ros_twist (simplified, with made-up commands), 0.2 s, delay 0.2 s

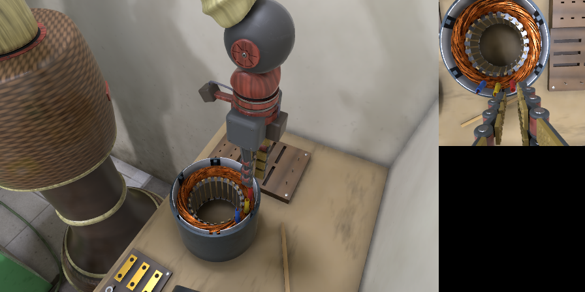R 468 -415 227, 1 0 -100, 73 68 0, 15. Camera 335 -710 684, 16 63 -76, 95 -29 -4

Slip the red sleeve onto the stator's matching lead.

twist: {linear: {x: -0.186, y: 0.124, z: 0.065}, angular: {x: -0.01, y: 0.02, z: 0.00}}
gripper: {position: 0.059}
